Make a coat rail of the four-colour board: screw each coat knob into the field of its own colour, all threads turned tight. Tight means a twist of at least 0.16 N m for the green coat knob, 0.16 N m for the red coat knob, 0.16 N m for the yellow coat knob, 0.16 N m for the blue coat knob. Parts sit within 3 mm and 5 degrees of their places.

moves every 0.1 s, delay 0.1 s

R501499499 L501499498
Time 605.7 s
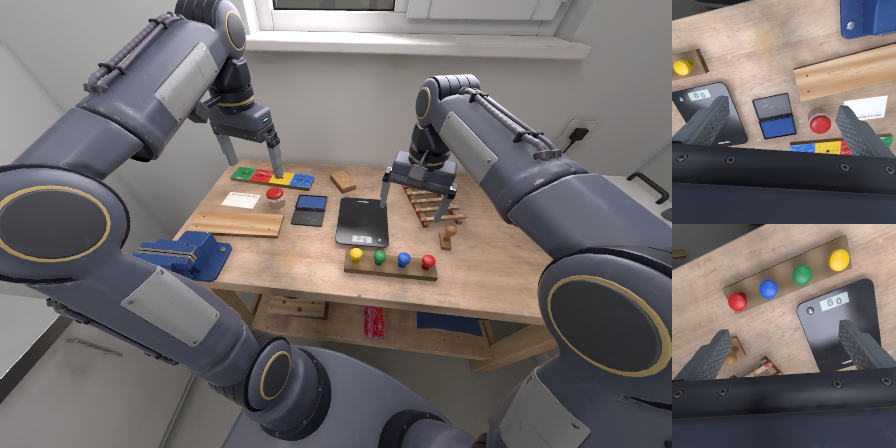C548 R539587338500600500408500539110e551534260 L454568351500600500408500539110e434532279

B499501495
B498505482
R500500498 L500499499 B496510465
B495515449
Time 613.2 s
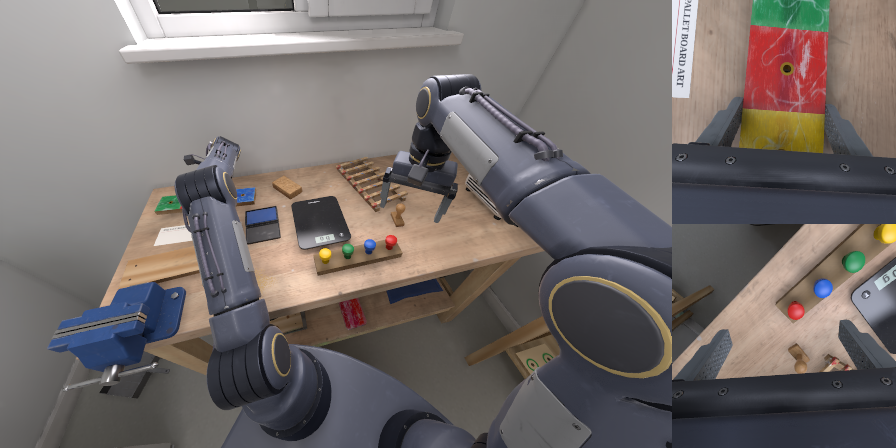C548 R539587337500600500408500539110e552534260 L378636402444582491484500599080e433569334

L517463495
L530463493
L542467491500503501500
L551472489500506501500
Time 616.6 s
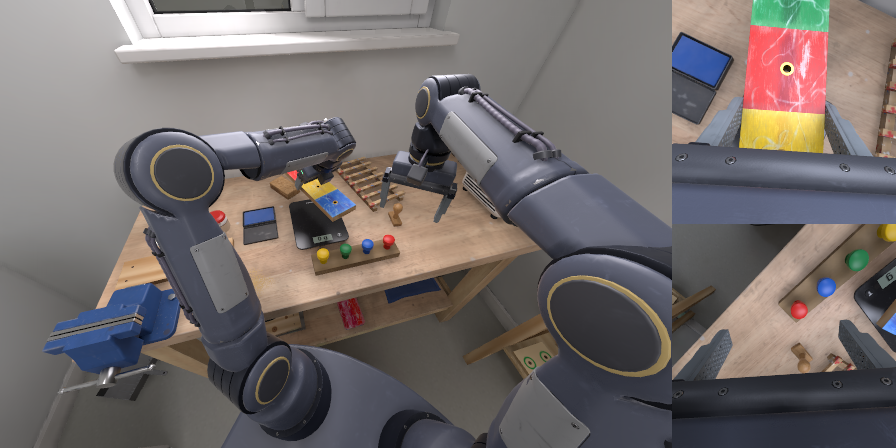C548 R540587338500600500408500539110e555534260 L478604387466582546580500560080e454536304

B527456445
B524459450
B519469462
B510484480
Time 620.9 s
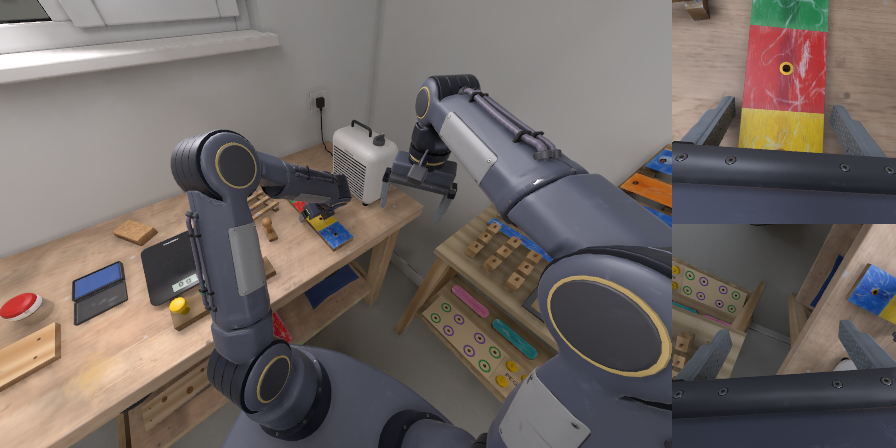C548 R539587337500600500408500539110e551534260 L478638387466582546580500560098e456543315

L500493499
L500485499499500499495
L501475498495500496500
L500466497490500492479
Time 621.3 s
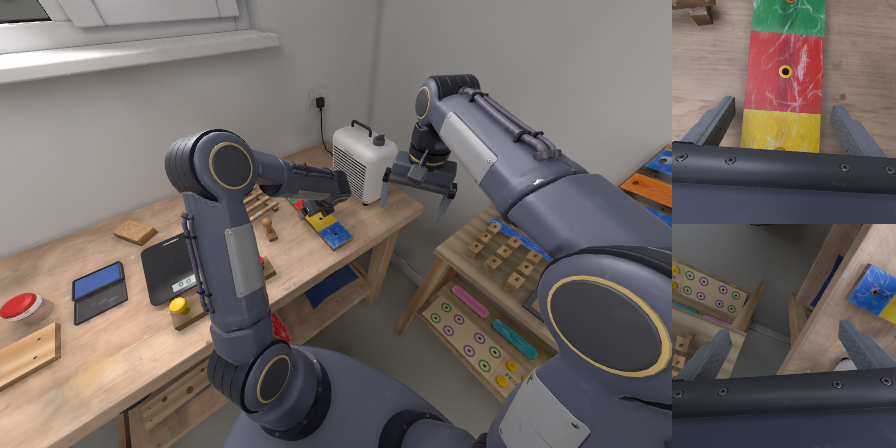C548 R539587337500600500408500539110e551534260 L478631387469585542580500560096e453541312

L502461495483500488500
L503465495482500487481
L504472495484500488500
L503483496490500492500
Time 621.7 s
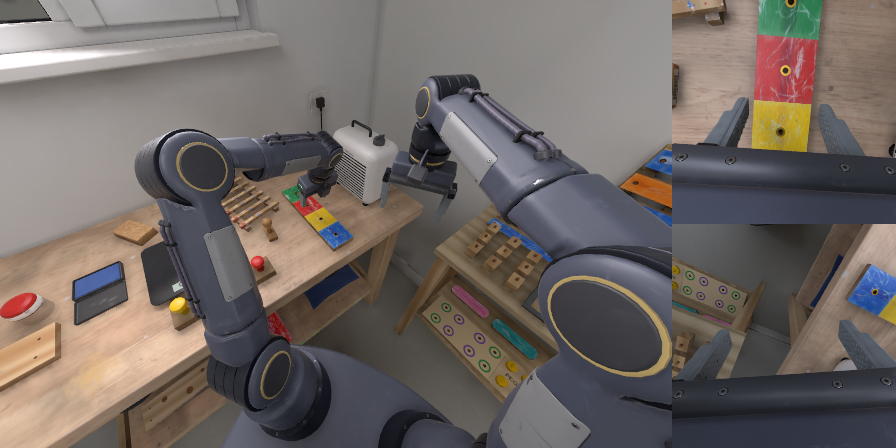C548 R539587337500600500408500539110e551534260 L479619386483596523580500560070e447540310

hold
hold
L501500499500500500500
L501499499
hold
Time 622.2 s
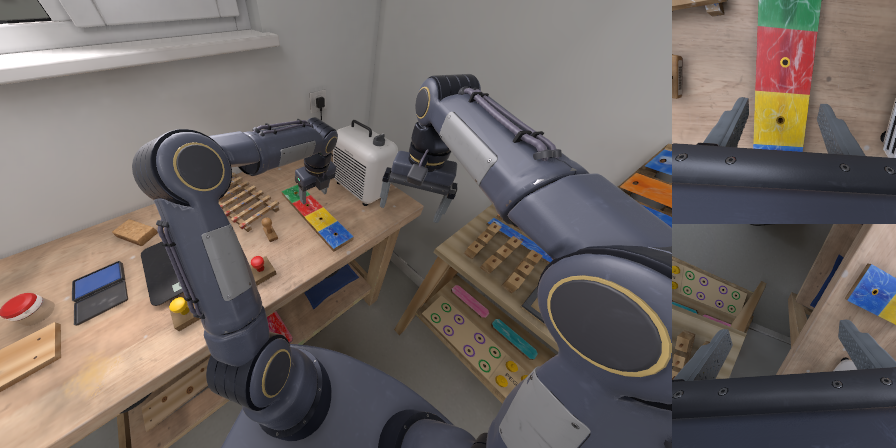C548 R539587337500600500408500539110e551534260 L479618385486597519580500560070e447541310

R501500497500497500496 L500496499
R502501495500491500500 L500490499
R504503491500480500487 L497482495500497500497
R507506486500467500500 L492476488499491500500
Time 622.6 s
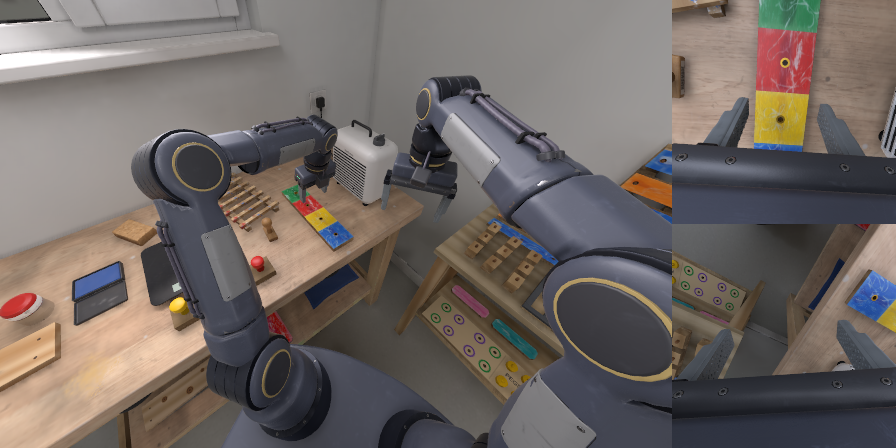C548 R540588336500600500404500527097e553534259 L479614385486597519579500561070e446540309

R509508481500458500489 L483477475498480499500
R510509479500453500500 L473485460497466497500
R510509478500450500488 L463492448497456495488
R510509479500449500500 L459497442498450494500
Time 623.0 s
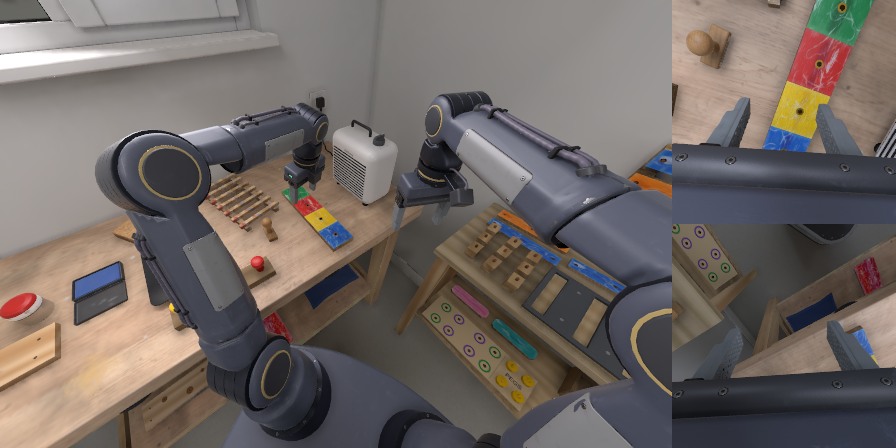C548 R543592329500600500407500464074e560531252 L469608371483598510548499588057e441536298

R510509479500449500489 L458499440498448494496
R510509480500450500500 L459500441498448494500
R510509480500451500491 L458501440500447494500
R509508481500454500500 L459501442501448494500
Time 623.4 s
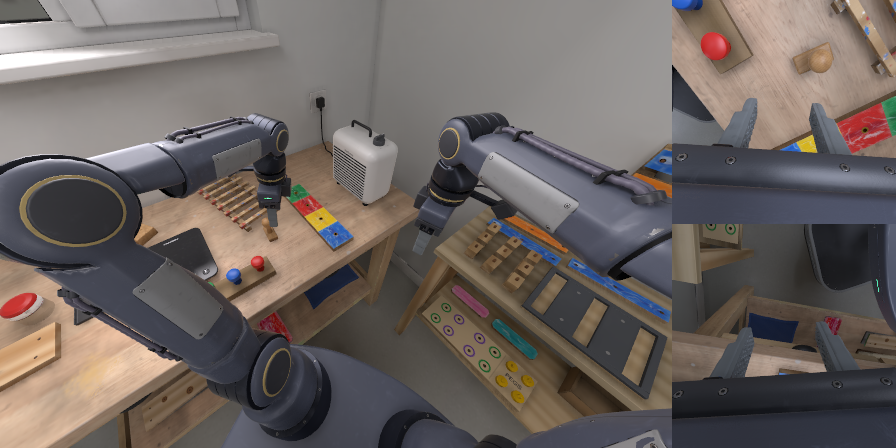C548 R547596321500600500453500412054e568531245 L452608347490599498476499597053e433532276

R508507484500461500496 L460502443502448495497
R506505488500472500500 L460505444503448495500
R503502493500485500500 L465510452503455496500
R501501496500493500500 L472515461503465497500
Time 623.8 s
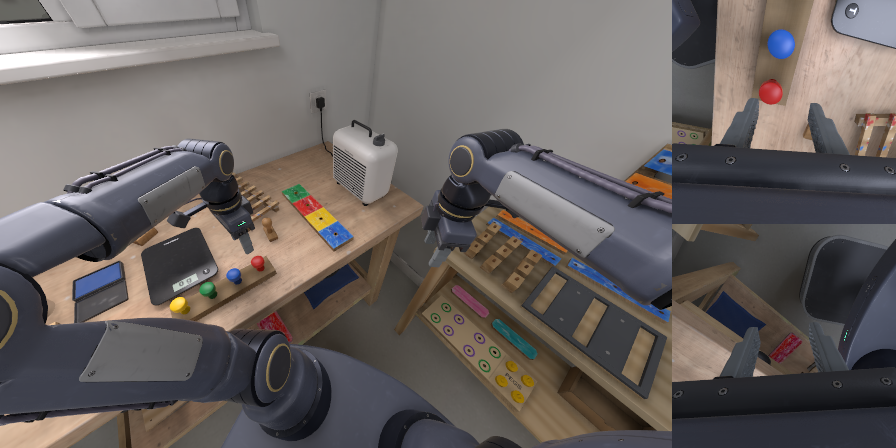C548 R550598316500600500494500400050e572531242 L435611324500600499415500552050e432534250

L483517476502478499500
L492515488500489500500
L497510496
hold
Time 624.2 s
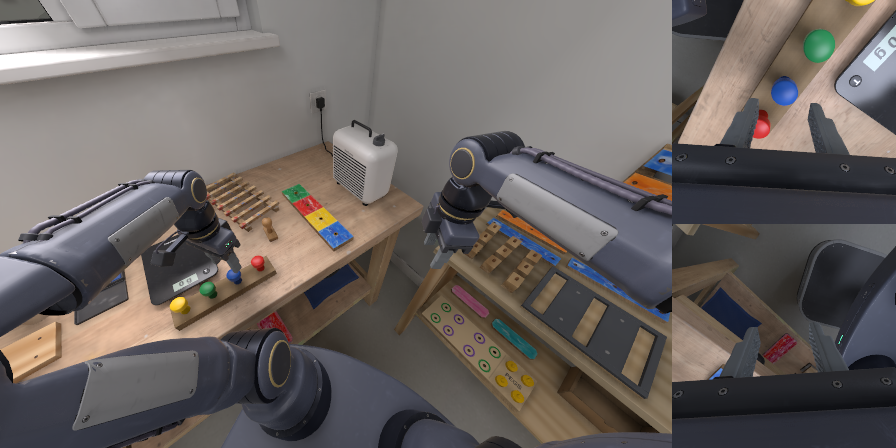C548 R550598316500600500495500400050e572531241 L431616319500600500408500539050e434535244

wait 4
R501499499
hold
hold
hold
L500508500
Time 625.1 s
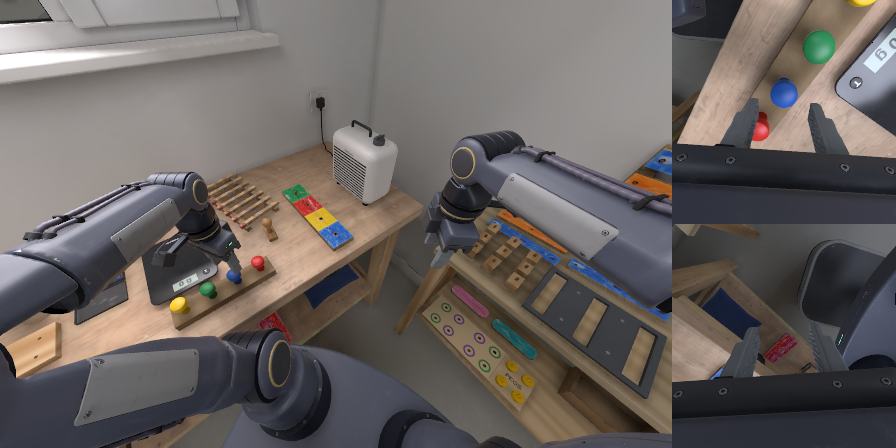C548 R550598316500600500494500400050e572531241 L431617319500600500408500540050e434535245

L500517500
L500526499
L500529499
L500527499
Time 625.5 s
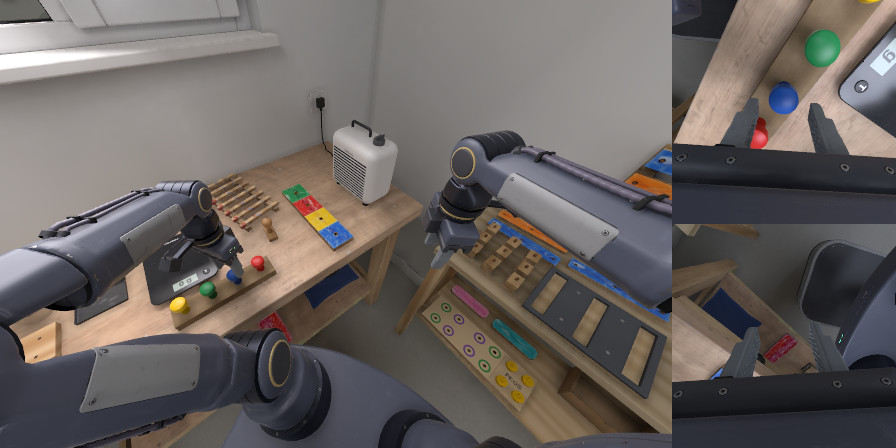C548 R550598316500600500494500400050e572531241 L431626319500600499408500540050e434534249

L501519499
L501510499
L500503499
hold
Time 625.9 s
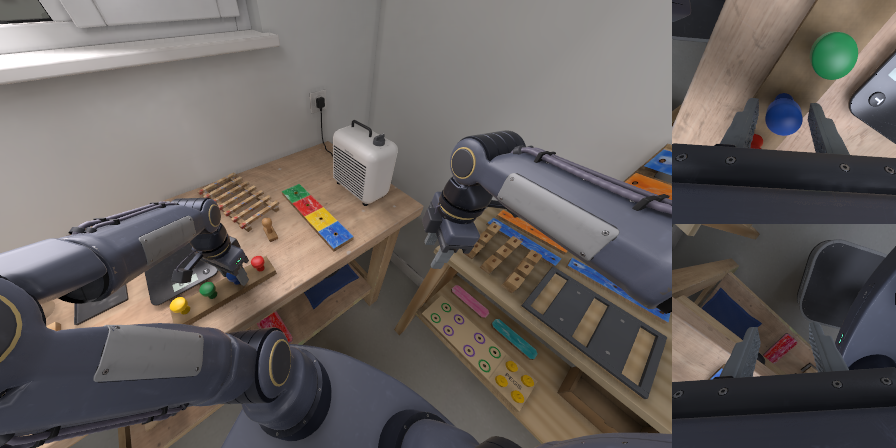C548 R550598316500600500494500400050e572531241 L431631319500600500408500540050e434533252

L500499499501500500460
L501499499501500500460
L501499499500500500460
hold
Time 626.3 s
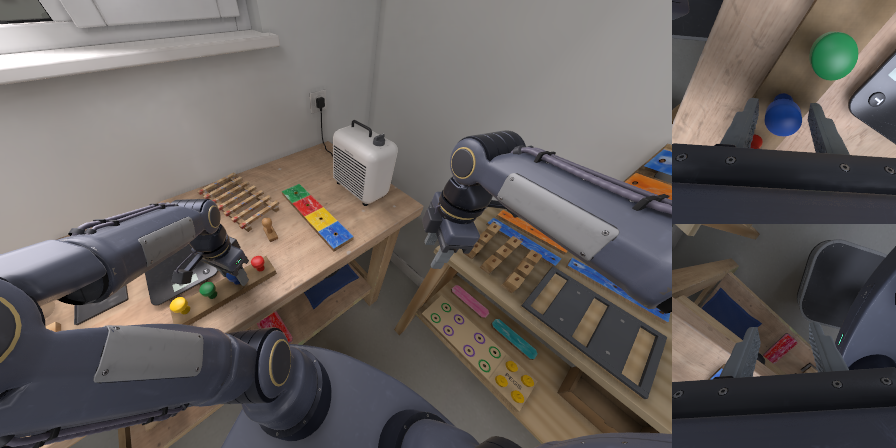C548 R550598316500600500494500400050e572531241 L431631319500600500408500540050e434533252

hold
hold
hold
hold
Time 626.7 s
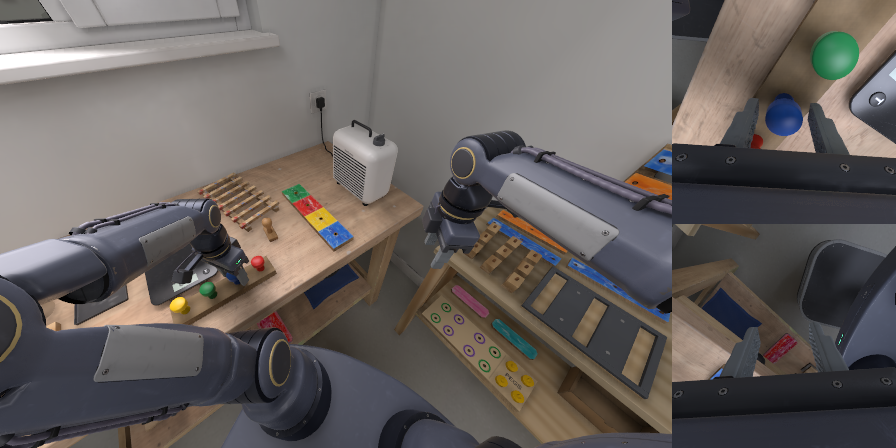C548 R550598316500600500494500400050e572531241 L431631319500600500408500540046e434533252

L500500499500500500461
hold
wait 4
L500493499
L500485500
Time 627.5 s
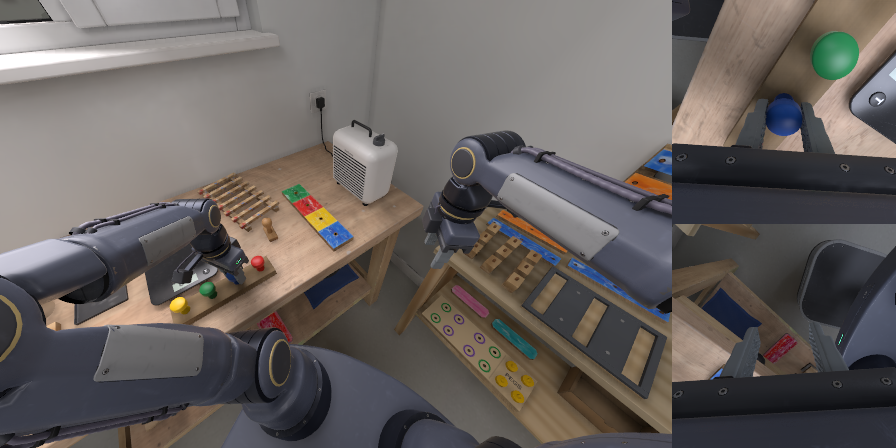C548 R550598316500600500494500400050e572531241 L431631319500600500408500540032e434533252

L504472502
L511464506
L524460514
L538463523
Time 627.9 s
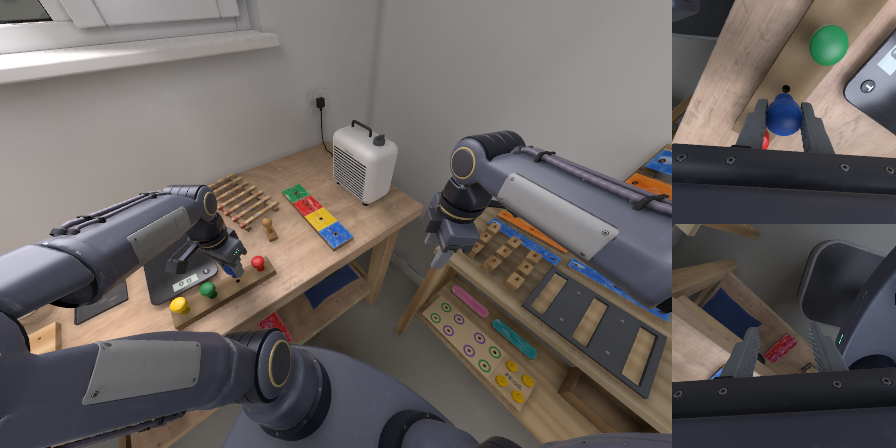C548 R550598316500600500494500400050e572531241 L434620321500600500408500540032e433534248

L550470530
L555479534
L560489537
L563495538
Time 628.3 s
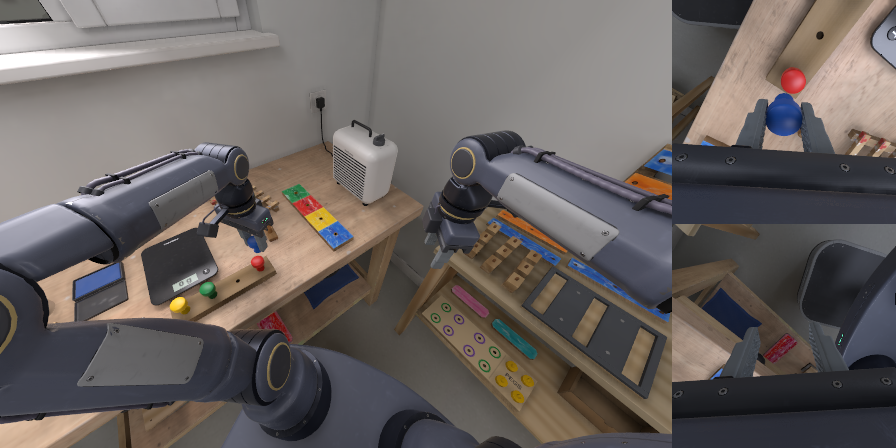C548 R550598316500600500494500400050e572531241 L454608334500600500408500540032e432532265

L562501538
L562504538
R500499498 L560511537
L556518534
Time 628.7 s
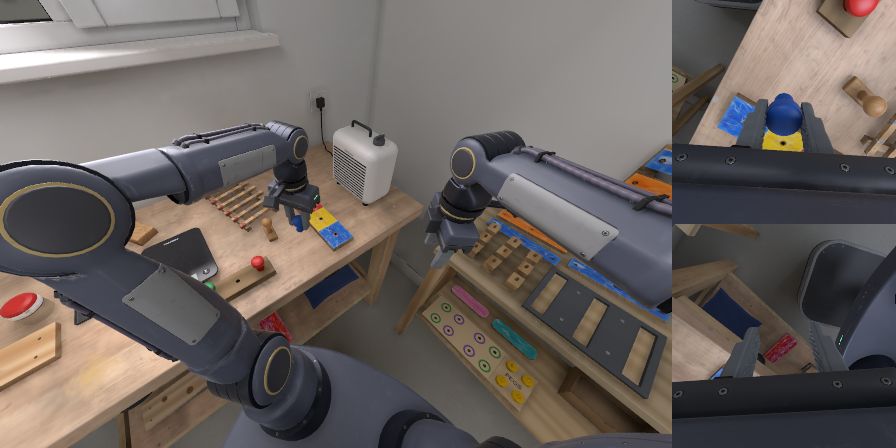C548 R550598316500600500494500400050e572531241 L479609350500600499408500540032e438534290

L547525529
L534527521
L518523511
L507517504
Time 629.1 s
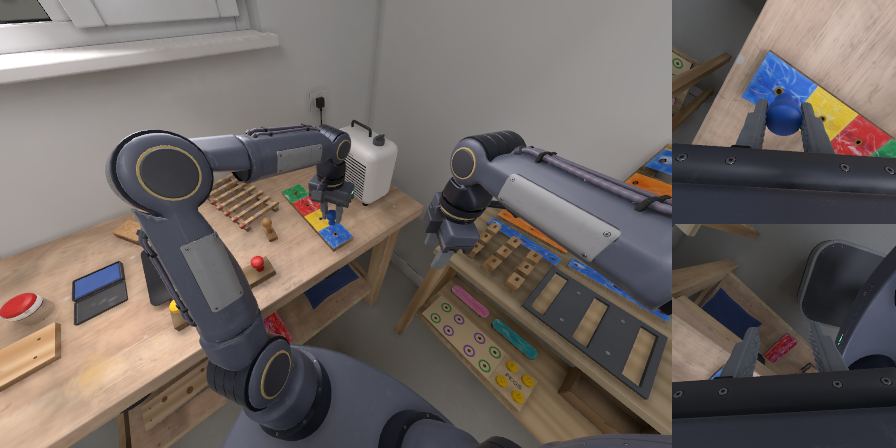C548 R550598316500600500494500400050e572531240 L497620361500600499408500540032e446539306

L500508500
hold
L499500499
hold
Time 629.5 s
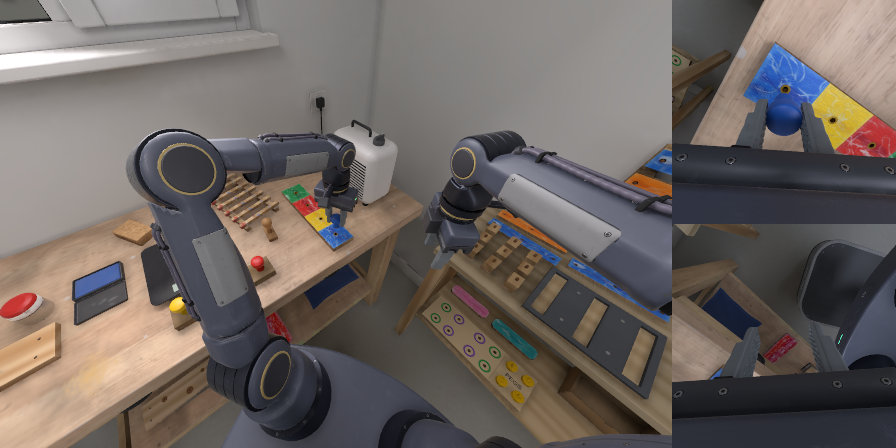C548 R550598316500600500494500400050e572531241 L498622361500600500408500540032e446539307

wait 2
L500503500
L499508500
L499514500e499504507
L499516500e499505508
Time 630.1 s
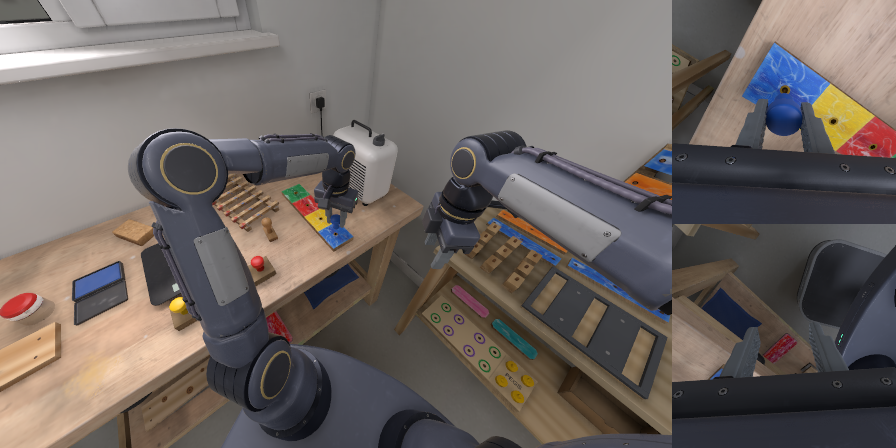C548 R550598316500600500494500400050e572530241 L497625362500600500408500540032e447540308

L500515500
L500511499
L500507499
L500506499
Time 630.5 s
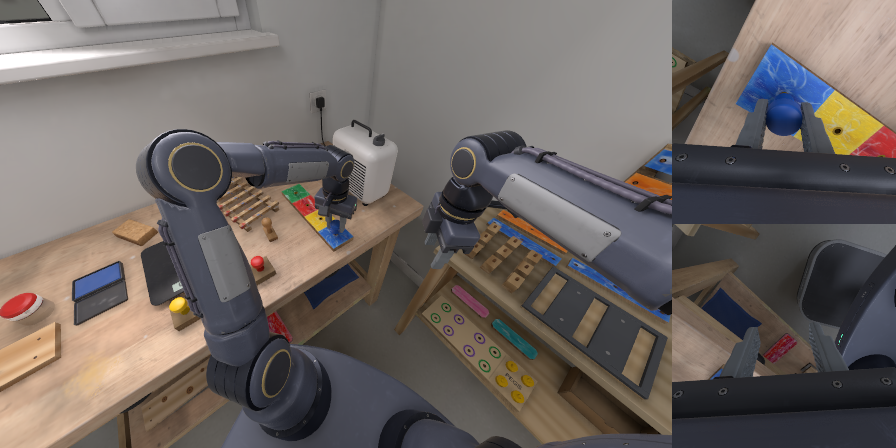C548 R550598316500600500494500400050e572531241 L497630362500600500408500540032e447541310

hold
R500500500
hold
hold
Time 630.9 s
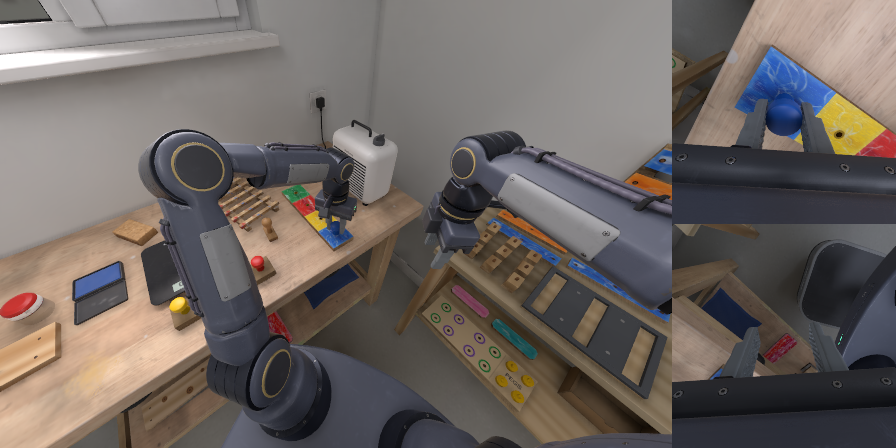C548 R550598316500600500494500400050e572531241 L497631362500600500408500540032e447541311

L500501499500500500518
hold
hold
hold
hold
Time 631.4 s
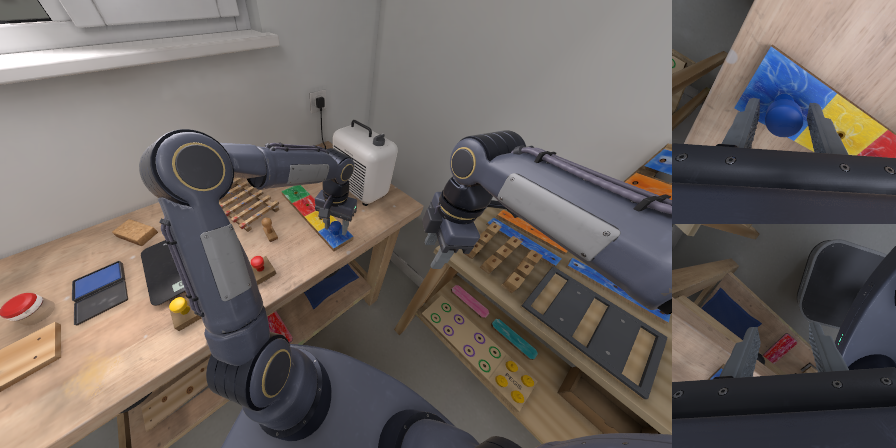C548 R550598316500600500494500400050e572531241 L497632362500600500408500540050e447541311

hold
L500495499
L500489499
L496479497501498500500
R498500500500498500500 L490468493501494500500
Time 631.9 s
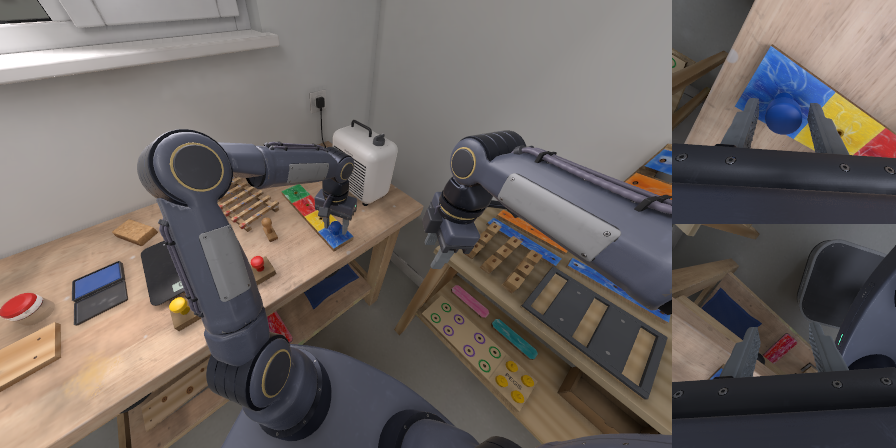C548 R550598316500600500494500400050e572531241 L497629362500600500408500540050e446540309

R491502506500491500500 L479461485500486500500
R481504515500481500500 L466458477500478500500
R470508526500469500500e484504532 L455465470500472500500
R459510535500457500500 L448473465500469500500
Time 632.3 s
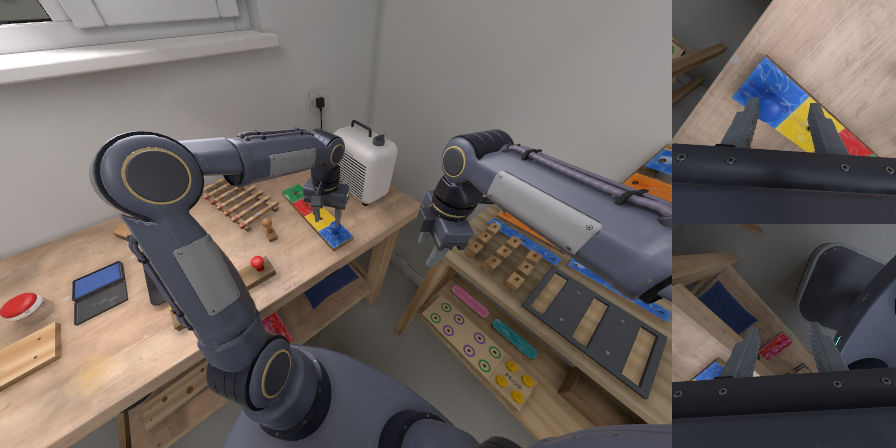C548 R545599320500600500513500401050e568531248 L487614355500600501402500518050e438534292

R451512541500450500500 L443484462499467500500
R450513543501448500500 L442493462499468500500
R449514544501446501500 L439498460499467500500
R450513543501447501500 L440499459499468500500
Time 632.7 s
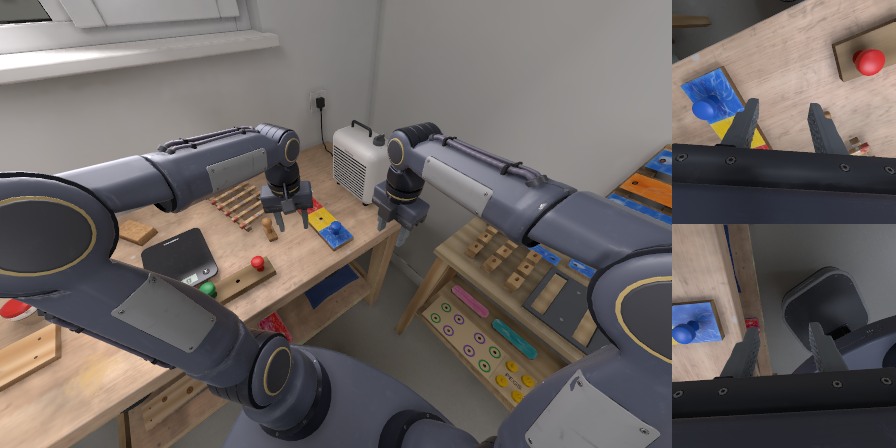C548 R525605337501600500574499433050e559539270 L464608340501600501404501472050e432532266

R450514543501448500500 L441500459499468501500
R450515542501449500500 L440501459500467501500
R457517536500455500500 L440504460500467501500
R468520528500465501500 L441508460500468501500
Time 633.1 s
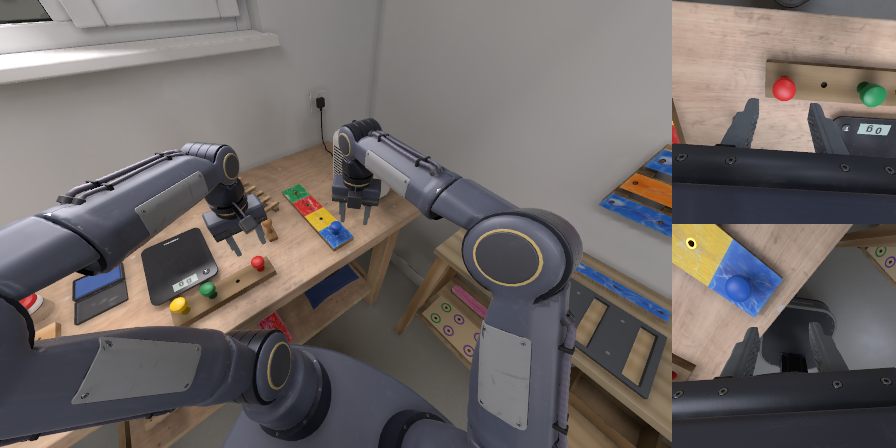C548 R505611355500600500600500500050e544556290 L439608324501600501427501432050e435535244

R480519517501478501500 L448514465499472501500
R491515508501489500500 L459520472499477500500
R497509502 L473522481499485501500
L487518490500493501500
